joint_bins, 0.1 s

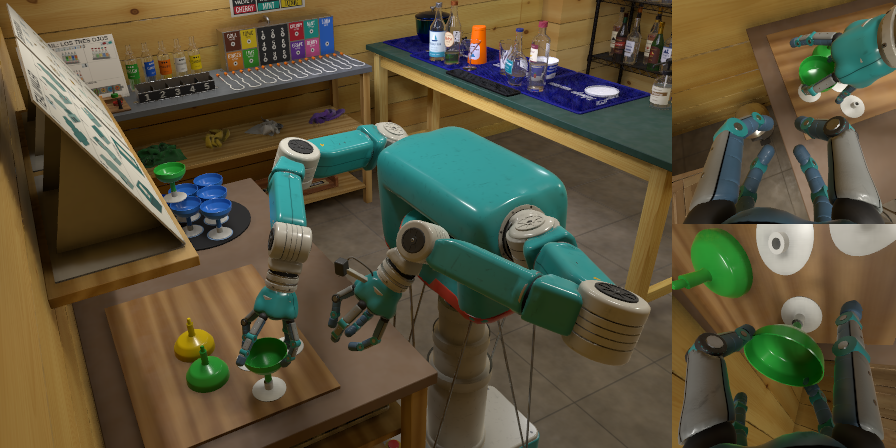R joints 111 9 -87 59 90 -62 -46, 561 135 101, 40 23 -89, -52 86 -1, 76, tips 0 -48 123, 80 0 121, 0 41 123, -76 0 122. L joints 81 87 -54 136 -102 70 12, 452 246 184, 61 -20 -77, 29 -84 45, 36, tips 0 25 123, 24 0 123, 0 -25 123, -24 0 123. Torso joints 320. Base. Camera 802 993 871, -37 -79 -49, -89 45 -5

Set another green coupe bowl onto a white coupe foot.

128 128 128 128 128 128 128 124 128 125 128 128 128 128 128 132 129 127 128 128 128 128 128 128 128 128 128 72 128 128 128 128 128 128 128 128 128 128 128 128 128 128 128 128
